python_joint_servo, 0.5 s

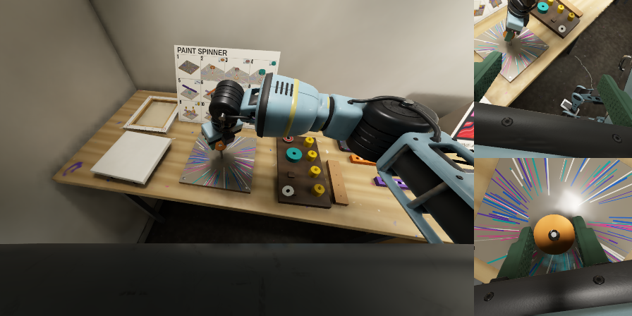R joints 106 8 -90 85 -109 75 46, 537 60 95, 27 18 -94, 54 -84 0, 45. L joints 54 80 24 131 -44 82 -6, 284 267 426, 31 -75 -58, -92 -38 1, 110. Torso joints 449. Base. Head 0 53. Camera 163 0 505, 60 0 -80, 0 -100 0
right.servo_j([1.842, 0.144, -1.567, 1.486, -1.908, 1.312, 0.803])
right.gripper.move(0.045)
left.servo_j([0.940, 1.400, 0.422, 2.285, -0.764, 1.436, -0.097])
left.gripper.move(0.110)
torso.move(0.449)
base.move(0.000, 0.000, 0.000)
head.move(0.000, 0.924)

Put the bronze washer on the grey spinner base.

right.servo_j([1.783, 0.137, -1.604, 1.460, -1.962, 1.259, 0.805])
right.gripper.move(0.035)
